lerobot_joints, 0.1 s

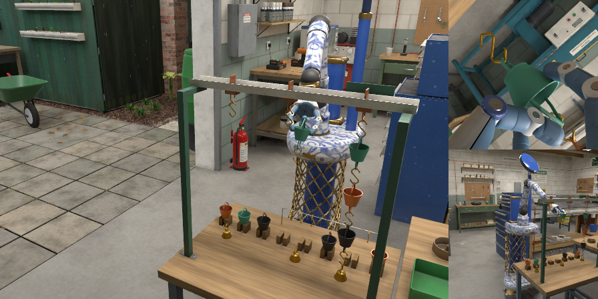R joints -2 9 11 119 8 -3 -21, 619 123 503, 80 19 -57, 50 32 81, 48, tips 0 28 102, 32 14 149, -31 13 149. Torso joints 571. Base. Camera 1788 507 910, -80 -47 -37, -51 86 0
{"j1.pos": -2.2, "j2.pos": 9.3, "j3.pos": 10.6, "j4.pos": 119.0, "j5.pos": 8.0, "j6.pos": -3.5, "j7.pos": -20.9, "grip.pos": 34, "thumb_x.pos": 0.0, "thumb_y.pos": 28.4, "thumb_z.pos": 102.5, "index_x.pos": 31.5, "index_y.pos": 13.8, "index_z.pos": 148.6, "middle_x.pos": -30.5, "middle_y.pos": 13.3, "middle_z.pos": 148.6, "t1.pos": 571.4, "forward.pos": 0.0, "left.pos": 0.0, "turn_left.pos": 0.0}

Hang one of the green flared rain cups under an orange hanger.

{"j1.pos": -22.9, "j2.pos": 8.5, "j3.pos": -11.7, "j4.pos": 116.6, "j5.pos": 16.4, "j6.pos": -0.6, "j7.pos": -26.0, "grip.pos": 23, "thumb_x.pos": 0.0, "thumb_y.pos": 28.4, "thumb_z.pos": 102.2, "index_x.pos": 17.0, "index_y.pos": 11.6, "index_z.pos": 145.4, "middle_x.pos": -16.2, "middle_y.pos": 10.7, "middle_z.pos": 145.0, "t1.pos": 571.3, "forward.pos": 0.0, "left.pos": -0.1, "turn_left.pos": 0.0}
